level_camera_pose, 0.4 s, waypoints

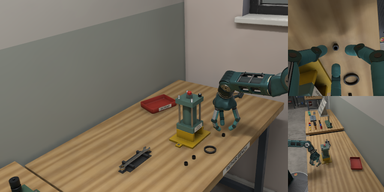R 294 678 1155, 0 100 -1, 0 -1 -100, 38, tips 0 -27 152, 24 14 152, -24 14 153. Base. Camera 729, -3 41 91, 100 7 0
R573669539500600499500499400038t500500500i500500500m500500500 B500500500

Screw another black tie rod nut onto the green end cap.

R574677539500600499500499400024t500508500i495497500m505496500
